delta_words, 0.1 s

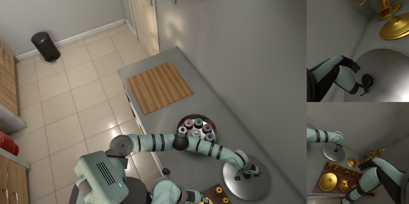R 67 865 132, 0 100 0, 100 0 -8, 81, tips 13 -10 103, 18 89 104, 3 90 105. L 407 1168 297, 0 100 0, -99 0 12, 48, tips 12 -9 105, 18 -69 105, 4 -70 105. Base. Camera 1232, -8 82 56, 100 9 0

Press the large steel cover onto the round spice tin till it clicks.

R right 0 L down 27 near 1 tipaway 0 close 11t501490499i500506499m500503499
